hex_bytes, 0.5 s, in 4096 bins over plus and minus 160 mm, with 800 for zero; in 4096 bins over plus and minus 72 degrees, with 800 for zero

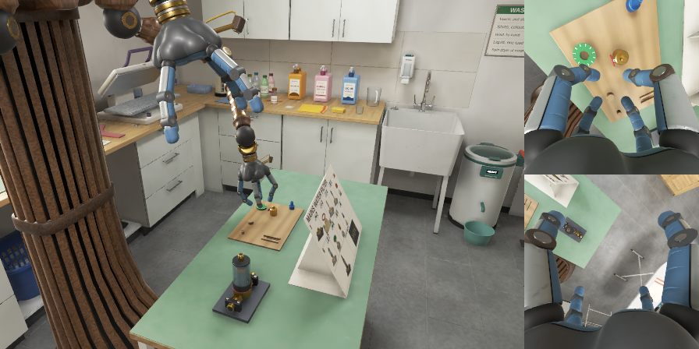R -101 200 681, 31 94 -15, -50 3 -87, 195, tips 0 -110 179, 109 0 179, 0 109 179, -109 0 179. L -13 758 1335, 20 97 -11, 98 -20 2, 63, tips 0 41 179, 41 0 179, 0 -42 179, -42 0 179. Base. Camera 847, 0 43 90, 100 0 0

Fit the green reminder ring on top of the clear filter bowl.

7F97F77F8800800800000800800800800800800800800800800800800B8781699D9108AD7BCAD3800800800800800800800800800800800800800800800
